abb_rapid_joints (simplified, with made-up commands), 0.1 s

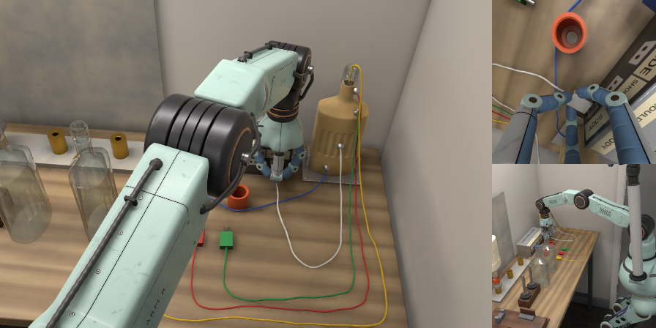R joints 2 62 42 -2 72 -16, 650 -37 45, -7 -4 -100, 96 25 -8, 16, tips 0 -12 143, 17 4 144, -17 4 144. Torso joints 257. Base. Camera -41 -185 776, 67 21 -71, 33 -94 3
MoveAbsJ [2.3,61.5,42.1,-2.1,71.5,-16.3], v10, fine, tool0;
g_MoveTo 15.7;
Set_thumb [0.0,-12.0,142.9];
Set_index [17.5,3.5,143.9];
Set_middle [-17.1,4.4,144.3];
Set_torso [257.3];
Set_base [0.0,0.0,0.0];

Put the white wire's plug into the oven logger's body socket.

MoveAbsJ [2.1,63.1,38.9,-2.1,73.1,-16.1], v150, fine, tool0;
g_MoveTo 1.1;
Set_thumb [0.0,3.7,134.1];
Set_index [-10.7,-5.9,126.4];
Set_middle [11.6,-6.9,125.9];
Set_base [-0.1,0.0,0.0];
